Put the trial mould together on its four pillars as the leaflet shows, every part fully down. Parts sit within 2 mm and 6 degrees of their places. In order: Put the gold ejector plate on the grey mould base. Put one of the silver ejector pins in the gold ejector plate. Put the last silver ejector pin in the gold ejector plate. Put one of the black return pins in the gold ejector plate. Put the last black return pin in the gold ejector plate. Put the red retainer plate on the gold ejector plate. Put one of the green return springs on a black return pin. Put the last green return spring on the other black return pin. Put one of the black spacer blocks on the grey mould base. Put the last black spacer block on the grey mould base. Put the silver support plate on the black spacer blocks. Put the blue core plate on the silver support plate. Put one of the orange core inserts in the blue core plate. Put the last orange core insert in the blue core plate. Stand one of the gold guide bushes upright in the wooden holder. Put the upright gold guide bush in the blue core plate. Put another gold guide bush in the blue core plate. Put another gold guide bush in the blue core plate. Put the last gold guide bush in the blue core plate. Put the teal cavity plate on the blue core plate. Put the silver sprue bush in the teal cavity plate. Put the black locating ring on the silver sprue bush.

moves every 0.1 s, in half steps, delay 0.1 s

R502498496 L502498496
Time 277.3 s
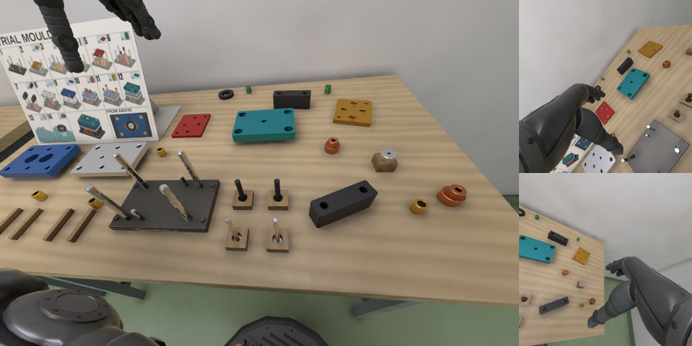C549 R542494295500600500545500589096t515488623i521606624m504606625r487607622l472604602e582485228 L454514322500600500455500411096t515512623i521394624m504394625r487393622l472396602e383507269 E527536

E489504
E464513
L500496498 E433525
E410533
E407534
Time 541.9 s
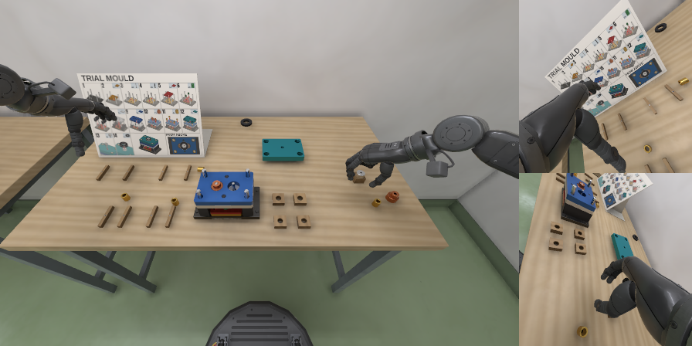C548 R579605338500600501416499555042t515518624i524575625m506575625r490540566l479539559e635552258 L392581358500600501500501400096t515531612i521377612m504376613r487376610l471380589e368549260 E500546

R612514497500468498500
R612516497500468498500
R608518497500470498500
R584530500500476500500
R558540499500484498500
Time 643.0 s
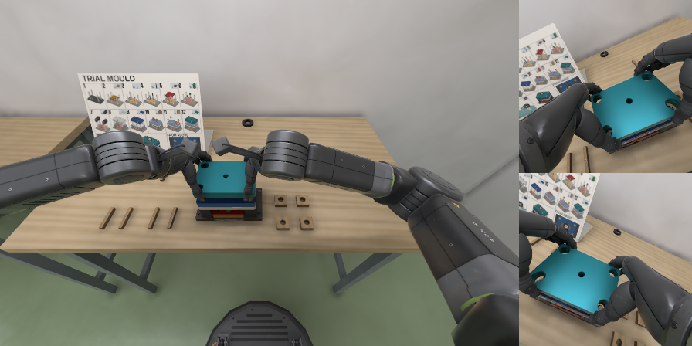C548 R493598332469595500500500600096t514493623i521613619m504613621r487609620l472607601e583580304 L466598332531595501501500400096t515505624i521385618m504385619r487389619l472391599e377560277 E500546

R502520498 L502518498
R502522496 L502522496
R502518498 L502518498
R502512498 L502512498
R502506498 L502506498
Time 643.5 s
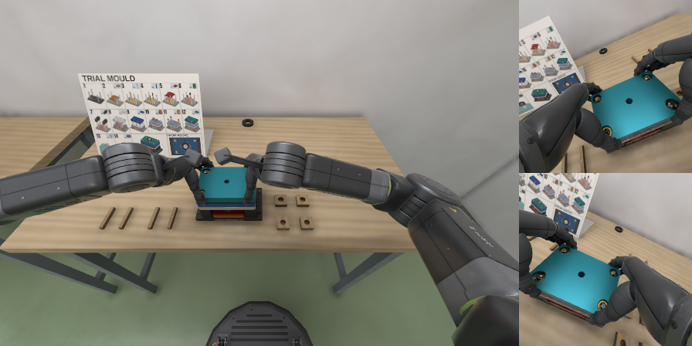C548 R493604333469595500500500600096t514493623i521613619m504613621r487609620l472607601e584583303 L466604332531595501501500400096t515505624i521385618m504385619r487389619l472391599e377563277 E500546

hold
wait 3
R502500498t500514502i499492503m500497501r501498501l500501500 L502500496500500500500t500487502i500508503m500504501r501501500
Rt500501500i500500501m500500501r500500501 Lt499500500i500500501m500500501r500500501
Rt500499500i500501499m500501499r500501499 Lt500501500i500499499m500499499r500499499
Rt500499500i500501499m500501498r500501499l500502499 Lt500501500i500499499m500499498r500498499l500498498
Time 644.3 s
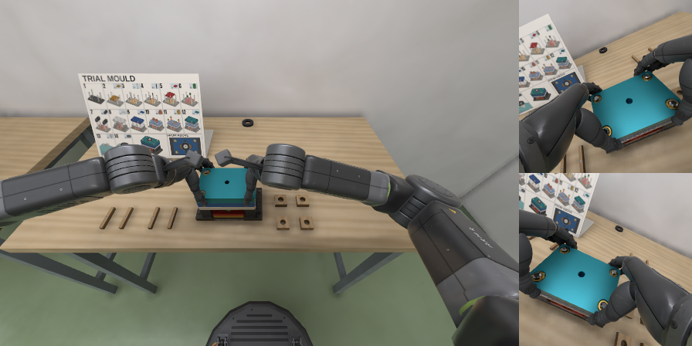C548 R493605333469595500500500600096t515492623i521614619m504614621r487609621l472607600e584584303 L465605332531595500501500400096t514506624i521384618m504384619r487389619l472391599e377564277 E500546

Rt500499500i500501498m500502497r500502498l500503498 Lt500501500i500499498m500498497r500498498l500497498
Rt500498500i500502498m500503498r500503498l500503498 L502498498t500502500i500498498m500497498r500497498l500496497
Rt500491497i500509493m500509494r501508495l500505496 Lt500509497i500491492m500490493r500492494l500493495
Rt500484492i500513490m500511492r501513491l500508493 Lt501516493i500488491m500489492r500487491l499491491
Rt503482490i500511492m500511492r501510493 Lt500520489i500491493m500491494r501490493
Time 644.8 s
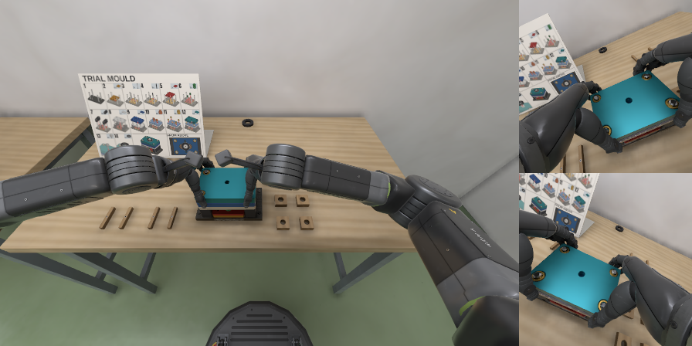C548 R493605333469595500500500600096t514486622i521618616m504618617r487614617l472611597e584584303 L466606332531595500501500400096t514511623i521380614m504379615r487384615l472387596e377564277 E500546

Rt501488492m500508495r500507495l499505495 Lt501514492r500494495l499494494
Rt499495495m500503498r500502498l499504496 Lt498507495r500499499l499496497
Rt499499498m500499501 Lt500502498r500501501l499497497
Rt499500500i500498502m500497503 Lt500501499i500501502m500501501
Ri500497503m500496504 Li500503503m500503502
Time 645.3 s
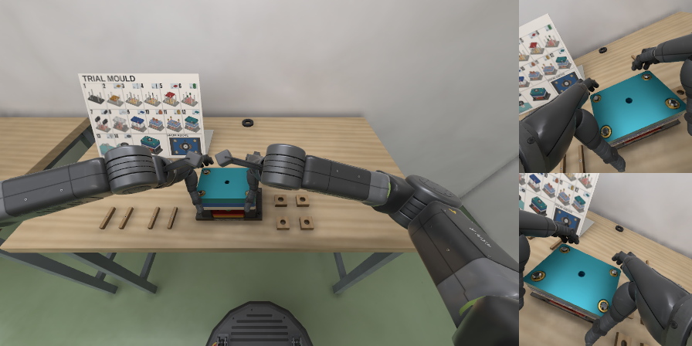C548 R493605333469595500500500600096t515469611i521629608m504629609r487625609l471619590e584584303 L466606332531595500501500400096t514530612i521371607m504370609r487374608l471380589e377564277 E500546

Ri500496504m500496503 Li500504504m500504504
Ri500496503 Li500505504m500504504
hold
hold
hold
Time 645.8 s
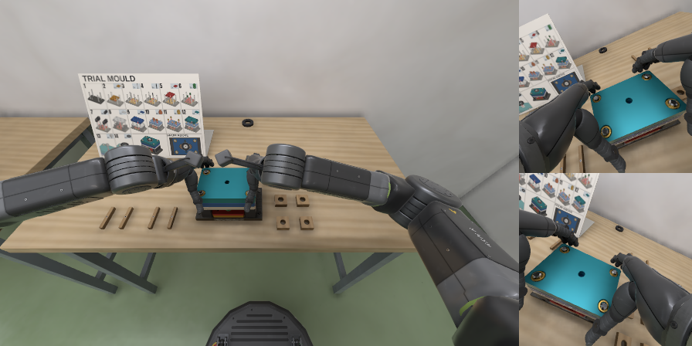C548 R493605333469595500500500600096t515469612i521624612m504624613r487624609l471620589e584584303 L465606332531595500501500400096t515531612i521376612m504375613r488375609l471379588e377564277 E500546

hold
R502488496
R502476496
R502460498
R502450498e495470514
R502456498e497470512
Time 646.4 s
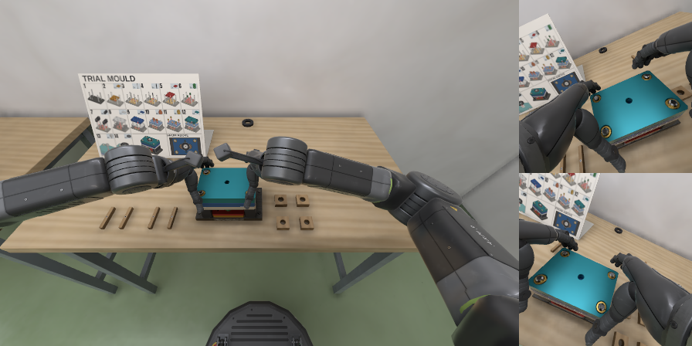C548 R494600333469595500500500600096t515469612i521624612m504624613r487624609l471620589e584582304 L465606332531595500501500400096t515531612i521377612m504375614r488375609l471379588e377564277 E500546

R500468498
R502484498
hold
hold
R502498498
hold
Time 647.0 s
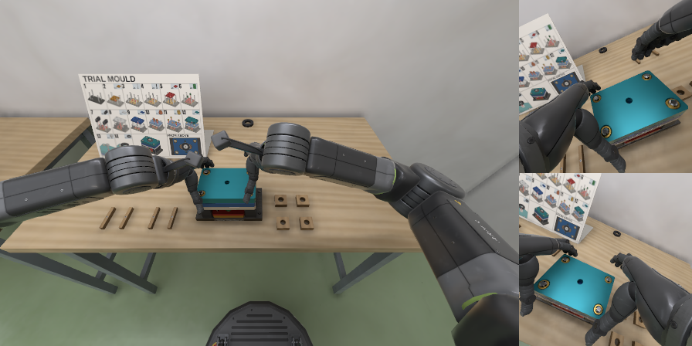C548 R494595333469595500500500600096t515469612i521624612m504624613r487625609l471620589e583578305 L465606332531595500501500400096t515531612i521377612m504375614r488375609l471379588e377564277 E500546

Ri500499501
Rt500504503i501495504m501498502r500491504l500499501
Rt501510507i502493507m502492507r500456506l501479514
Rt500515509i503486510m502487510r501424483l505442512
Rt499515507m502485509r502431459l507425484
Rt500509504i501489505r500463454l506445456
Rr501491476
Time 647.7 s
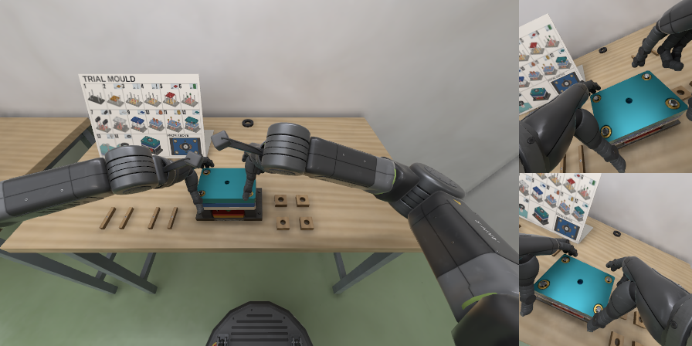C548 R493595333469595500500500600096t514485622i524610623m506610624r488544585l477548591e583578305 L466606332531595500501500400096t515531612i521377612m504375614r488375609l471379588e377564277 E500546

Rt501501501r501499493
Rr501500498l501500498
Rl500500498
Rr500500498l500500498
R508498500t500506501i500491501m500494500r500500497 L502492498
R516500501t500512501i500485501m500488500 L502484498
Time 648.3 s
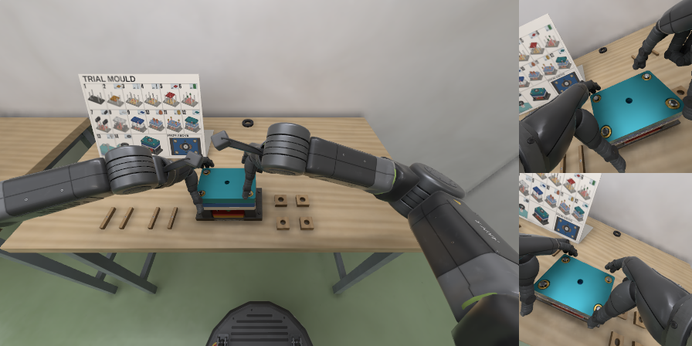C548 R493595333469595500500500600096t515487623i524606624m507607625r490540568l479539560e583578305 L466606332531595500501500400096t515531612i521377612m504375614r488375609l471379588e377564277 E500546

R536504504500500498500t500514501i500486500m500487500 L496466500500500502500
R565508511500500494500t500511501i500488500m500488500 L486446503
R591510518500500492500i500488500m500488500 L465438514500500506500
R607512521500500490500t500504498i500494500m500488500 L435448525500500510500e474466467
R615516523500500490500t500509499i500495500m500490500 L411462534501502512500e466470452
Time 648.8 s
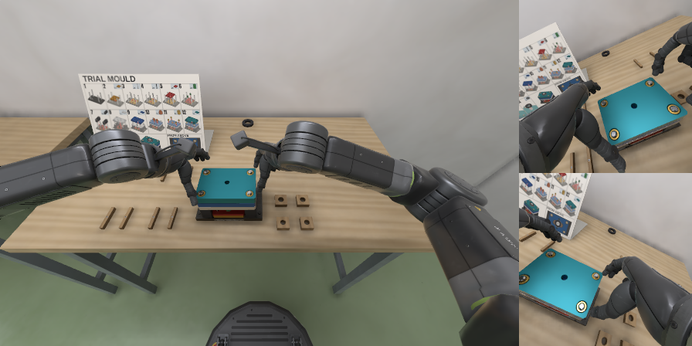C548 R502597335472596500500500600071t515503625i524587625m507591625r490540566l478539560e593578301 L463598333530595500501500400096t515531612i521377612m504375614r488375609l471379588e376560276 E500546

R617516523500500490500t500511500i500497500m500495500e585486440 L400472537501502512500e470478449
R617516525500502490500t500503500i500496500e579482436 L398476539501500512500e474486455
R617514525501502488500t500513499i499491499m500493499r500500498l500501498e571480437 L400476539503500512500
R617518525499500488500t500503500i500499500m500499500r500499500l500501500 L400478539501500514500
R617516525500500490500t500509499i500497500m500496499r500500499l501500500 L400476539501500514500
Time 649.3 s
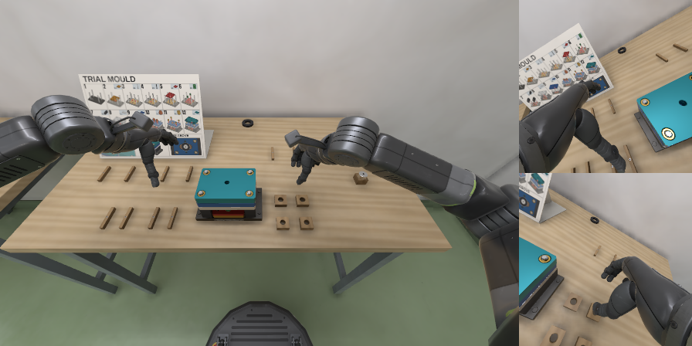C548 R533601343481598500500500600048t515514624i523576625m507578625r490540566l478539559e613575288 L438590342520598500500500400096t515531612i521377612m504375614r488375609l471379588e370555264 E500546

R617516525500500490500t500497501i501504501m500503501r500500501 L398476539501500514500
R619516525500502490500t500497500i500503500 L398476539501500512500
R617516523499500488500 L398478539501500514500
R617516525501500488500 L402478539503502514500
R615516525502500490500 L408478536503502512500
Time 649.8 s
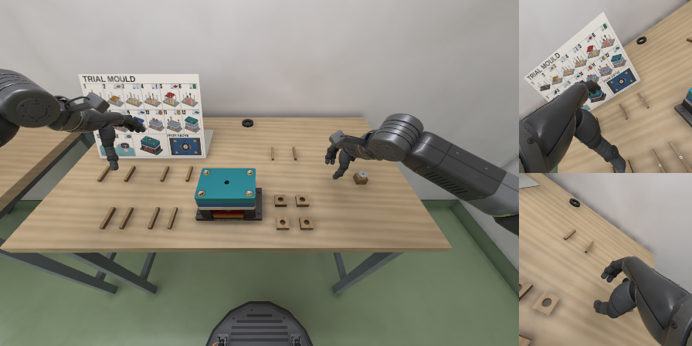C548 R561606350490599500500500600047t515516624i524578625m507578626r490540566l479539559e625571274 L412585351509600500500500400096t515531612i521377612m504375614r488375609l471379588e368553260 E500546

R617518525500502490500e522482463 L419480532500500510500
R607520521500502490500 L441486523500500508500
R591524518500500492500 L465490514500500506500
R563528513500500494500 L482494507
R532524507
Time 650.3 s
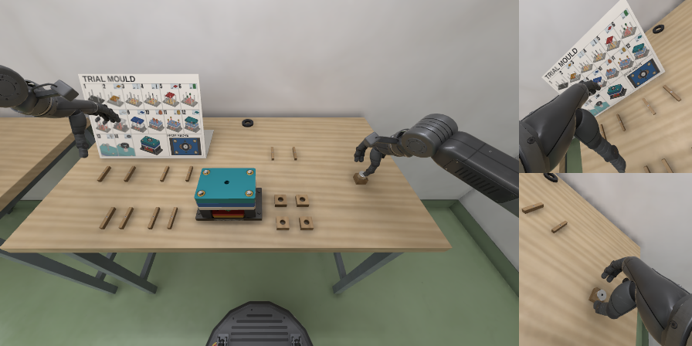C548 R588611357498600500500500600048t515515624i523578625m507579626r490540566l479539559e630568266 L394581357501600500499500400096t515531612i521377612m504375614r488375609l471379588e368553261 E500546

R510516502 L498498498
R500508498
R500500498
hold
hold
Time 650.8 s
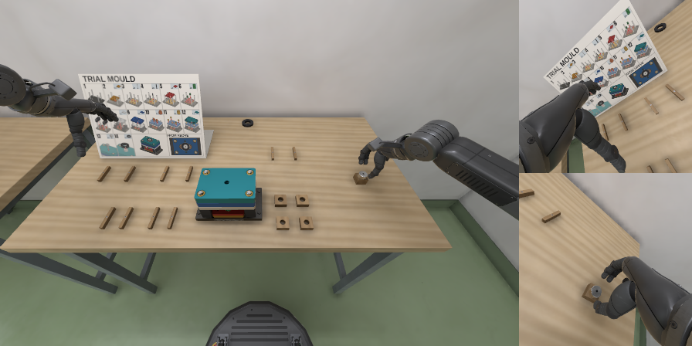C548 R592615358500600500501500600048t515515624i523578625m507579626r490540566l479539559e630569265 L393581358501600500499500400096t515531612i521377612m504375614r488375609l471379588e368553261 E500546

hold
hold
hold
R498498500 L498498500
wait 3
R500506498
R498516498502500500500
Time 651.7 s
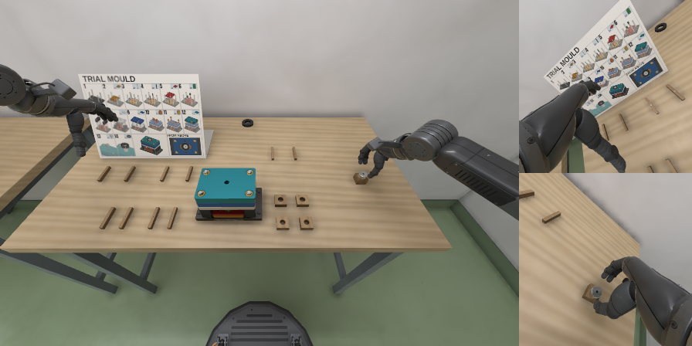C548 R592615359500600500501500600048t515515624i523578625m507579626r490540566l479539559e630569265 L392581358501600500499500400096t515531612i521377612m504375614r488375609l471379588e369553261 E500546

R498528498
R498532500
R500528500
R500518500
R500508498
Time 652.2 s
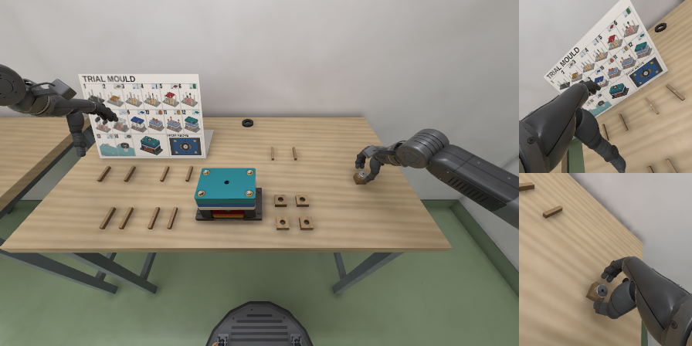C548 R591621359500600500501500600048t515515624i523578625m507579626r490540566l479539559e630571265 L392581358501600500499500400096t515531612i521377612m504375614r488375609l471379588e368553261 E500546

hold
hold
R500498498
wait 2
Rt500505500i500495500m500494499
hold
Rt500505500m500495500
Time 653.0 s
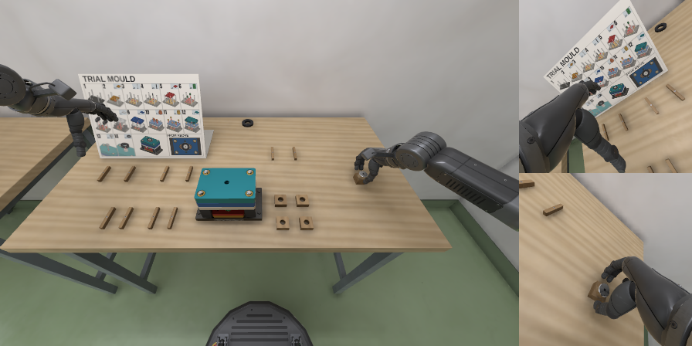C548 R591622359500600500501500600046t515516624i523578625m507577625r490540566l479539559e630572265 L392581358501600500499500400096t515531612i521377612m504375614r488375609l471379588e368553261 E500546

Rt500504500i500496500m500496500
Rt500503500i500496500m500496500
Rt500503500i500496500m500495500
Rt500503500i500496500m500496500
Rt500504500i500496500m500496500
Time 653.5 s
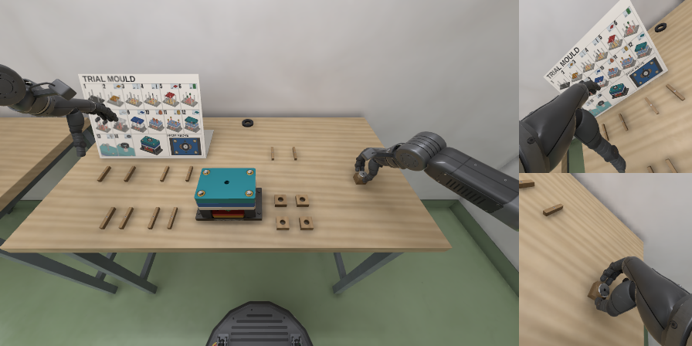C548 R591622359500600500501500600032t515523624i523570625m506569625r490540566l479539559e630572265 L392581358501600500499500400096t515531612i521377612m504375614r488375609l471379588e368553261 E500546

Ri500496500m500495500
Rt500504500i500496500
Rt499501500i500496500m499500500
Rt499499500i500496500m500501500
Ri500495500
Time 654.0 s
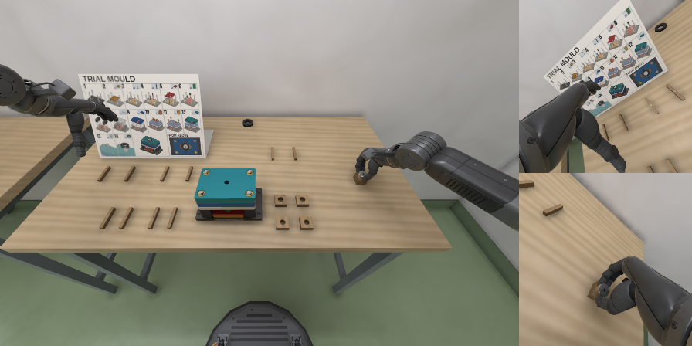C548 R591622359500600501501499600024t516526624i523565625m507565626r490540566l479539559e630571265 L392581358501600500499500400096t515531612i521377612m504375614r488375609l471379588e368553261 E500546

Rt500503500i500499500m500498500
Rt501508499i500498499m500496499r500500498l500500499
Rr500500497l500500497
Rt500508498i499497499m500496498
Rt500508498i499496499m500495498r500500497l501500497
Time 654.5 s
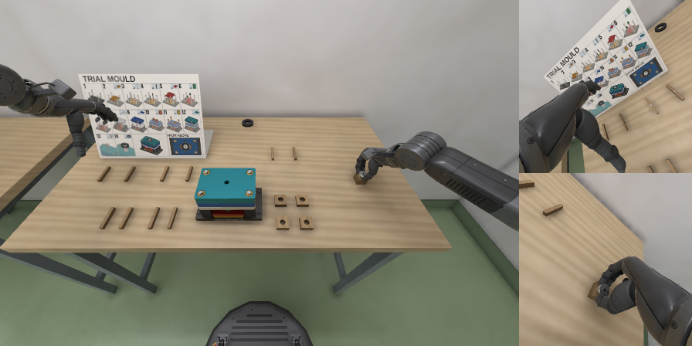C548 R591622359500600501501499600022t515527625i524563625m506565626r490540565l479539559e630571265 L392581358501600500499500400096t515531612i521377612m504375614r488375609l471379588e368553261 E500546

Rt500509498r500500497
Ri499495499m500495498l501501498
Rr500500497l500500498
Rt501510497i499495498l500500498
R502490498m499494498r500501497l500500498
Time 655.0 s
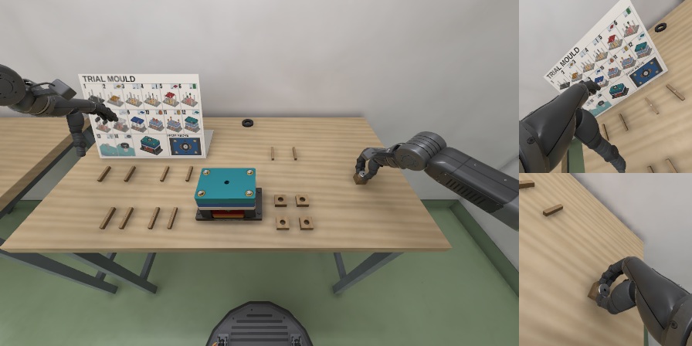C548 R591622359500600501501499600021t515527624i523562625m507565625r490540560l479539554e630571265 L392581358501600500499500400096t515531612i521377612m504375614r488375609l471379588e369553261 E500546

R500478498l500501498
R496450498t501511498
R486430497r499501499l500501499
R456426492t500512497l500501499
R423440483t500513496i500496499m500493497r500501499e489488531
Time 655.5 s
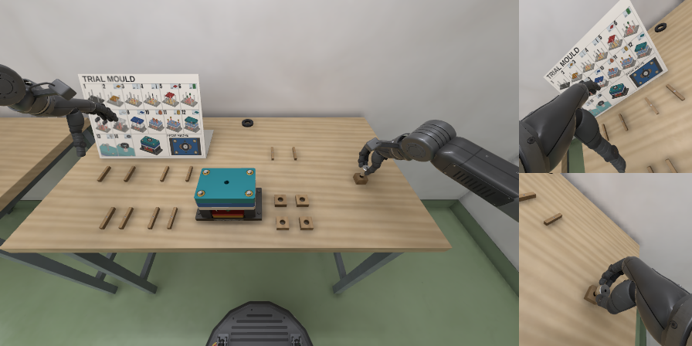C548 R589613358500600501501499600020t515528624i523561624m506565625r490541557l479541552e630569265 L392581358501600500499500400096t515531612i521377612m504375614r488375609l471379588e368553261 E500546

R399456481r500501499l500501499 Le498492496
R391466479
R387474479
R389476479
R389476479
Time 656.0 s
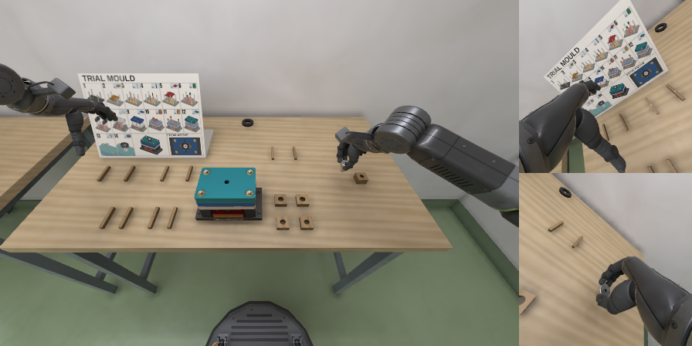C548 R565603353500600501501499600019t515529624i524561625m506565625r490542556l478542551e625569275 L392581358501600500499500400096t515531612i521377612m504375614r488375609l471379588e368551261 E500546

R389474477
R389474477500498498500e437500573
R389476479e431496573
R389474479t499511497m500492497r500501500e423494572
R391474477e417496568
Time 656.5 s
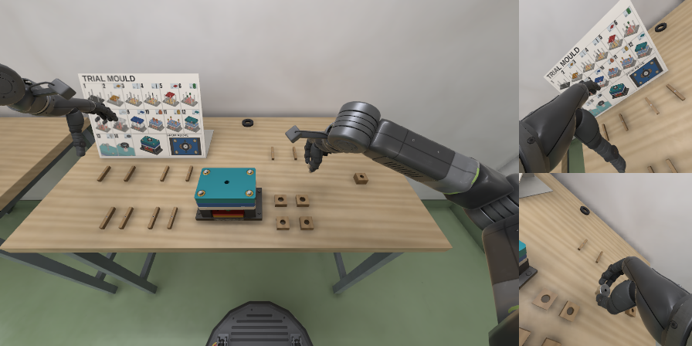C548 R537598347501600501500499600019t515529624i524561625m506565625r490542556l478542551e610571291 L392581358501600500499500400096t515531612i521377612m504375614r488375609l471379588e369551261 E500546

R391474477e411494564
R391476477e405490560
R389474477e404472556
R389474477e408442552
R391474477e412418544
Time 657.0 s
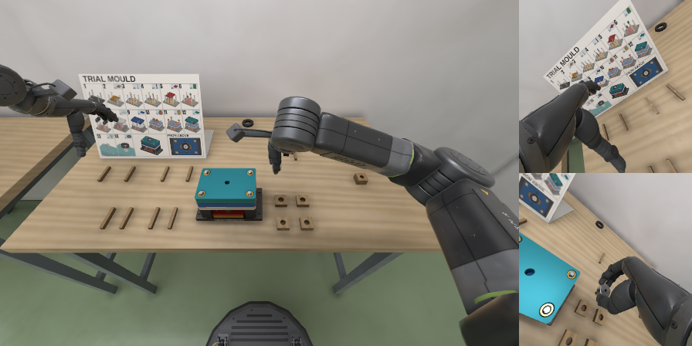C548 R510592341501600501500499600019t515529624i524561625m506565625r490543556l478542550e588568306 L392582358501600500499500400096t515531612i521377612m504375614r488375609l471379588e369551261 E500546

R393474479e408418536
R393474479e405420526
R399484479498500502500e411424516
R423504483e428452507
R449526488e452492504
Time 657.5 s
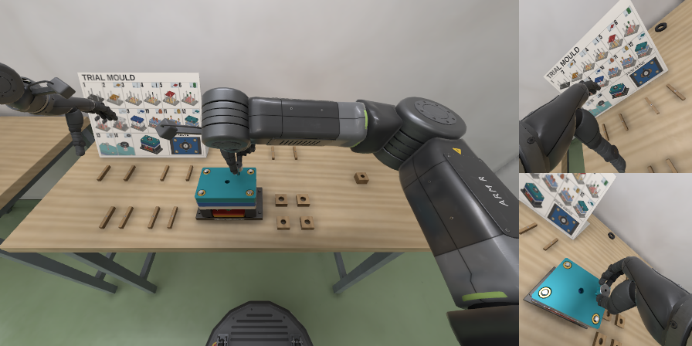C548 R484587335501600500500500600019t515529624i524561625m506565625r490543556l478542550e566548313 L393581358501600500499500400096t515531612i521377612m504375614r488375609l471379588e369551261 E500546

R478530493e476516503
R494522496e486512501
R502510498
hold
hold
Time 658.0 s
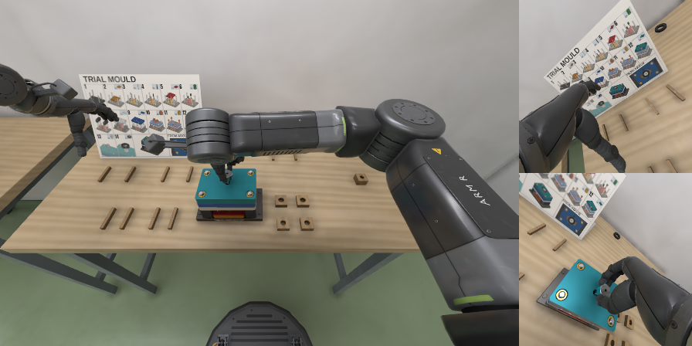C548 R480594334500600500500500600019t515529624i524561625m506565625r490543556l478542550e559549314 L393582358501600500499500400096t515531612i521377612m504375614r488375609l471379588e369551261 E500546

hold
hold
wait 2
R504496498t499512497m500491496
hold
hold
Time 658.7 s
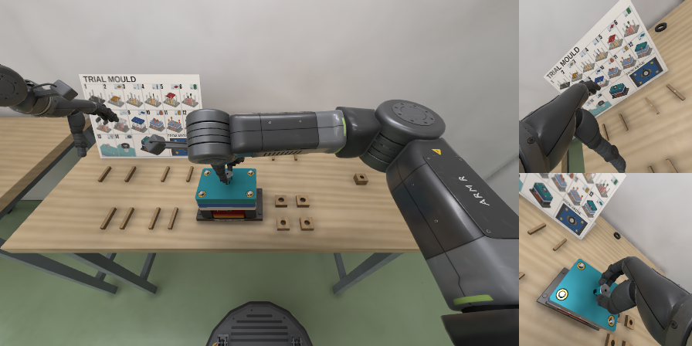C548 R480594334500600500500500600020t515529624i524561625m506565625r490543556l478542550e559549314 L393582358501600500499500400096t515531612i521377612m504375614r488375609l471379588e369551261 E500546

hold
hold
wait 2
R498498498502500498500
R496498498502500496500
R494502498502500496500
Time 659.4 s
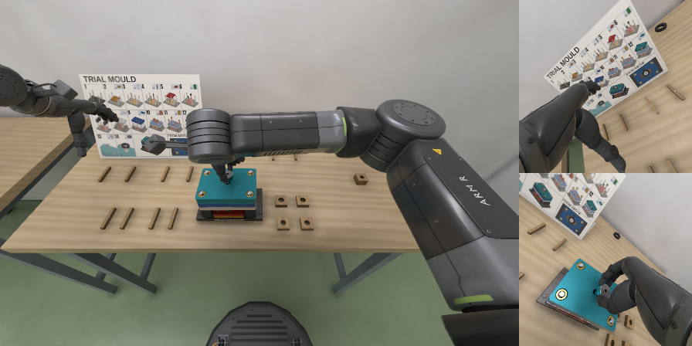C548 R480594334501600500500500600020t514528624i524561624m506565625r490543556l478542550e559549314 L393582358501600500499500400096t515531612i521377612m504375614r488375609l471379588e369551261 E500546

R496508498502500496500
R498516498
R502522498
R502524498
R502520498
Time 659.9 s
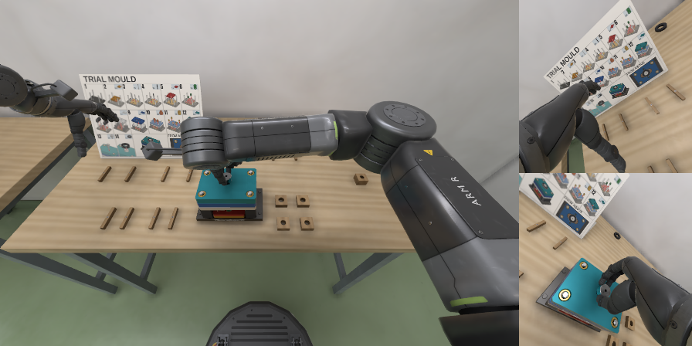C548 R479597334503600501500499600020t514528624i524561624m506565625r490543556l478542550e557550314 L393582358501600500499500400096t515531612i521377612m504375614r488375609l471379588e369551261 E500546

R502510498t500513497i499498500
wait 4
Rt500506498i500498499m500495498
Rt500501500i501500500m500499500
Rt500499500i500501500m500501500
Rt500499500i500502500m500502500
Rt500498500i499503500m500502500
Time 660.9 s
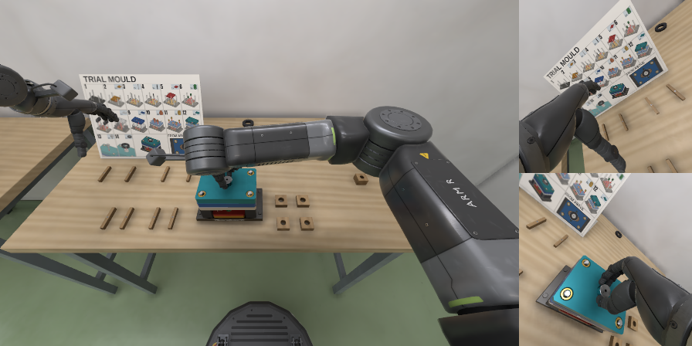C548 R479600334503600501500499600022t514527624i524562625m506566625r490543556l478542550e557552314 L393582358501600500499500400096t515531612i521377612m504375614r488375609l471379588e369551261 E500546

Rt500497500i500503500m500503500
Rt500491500i500511500m500508500r500499502l500499503
Rt501491500m500506500r500498506
Rt501492500r500499505l501498506
Rt501495500r500499503l500499503
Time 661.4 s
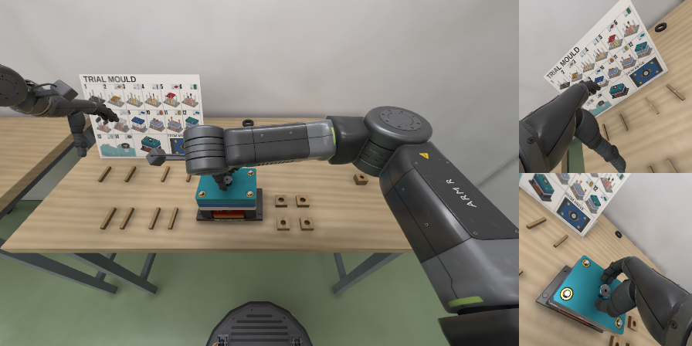C548 R479600334503600501500499600040t515519624i524573625m506574625r490541560l478541553e557552314 L393582358501600500499500400096t515531612i521377612m504375614r488375609l471379588e369551261 E500546

Rr500500502
Rr500500502l500500502
Rt501500500r500500502
Rt501501500r500500502
Rr500500502l501500502
Rt500502500
R502490498t500503500r500499501
R502478498r500499501
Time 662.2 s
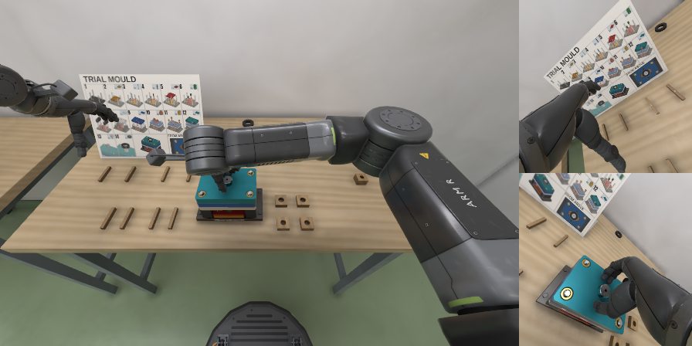C548 R479600334503600501500499600043t516516624i524574625m506574625r490541565l479540559e557552314 L393582358501600500499500400096t515531612i521377612m504375614r488375609l471379588e369551261 E500546

R502460498
R502450498
R502456498t499501500l500499500
R502470496
R502484496
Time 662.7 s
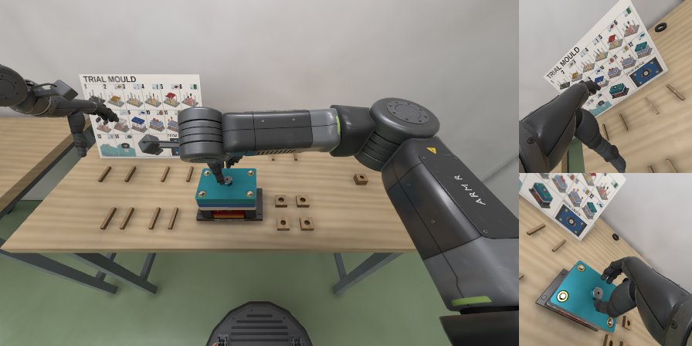C548 R479592335503600501500499600040t515519624i524574625m506574625r490540566l479539559e557548314 L393582358501600500499500400096t515531612i521377612m504375614r488375609l471379588e369551261 E500546

R502492498
hold
hold
hold
B501500503
B505498513
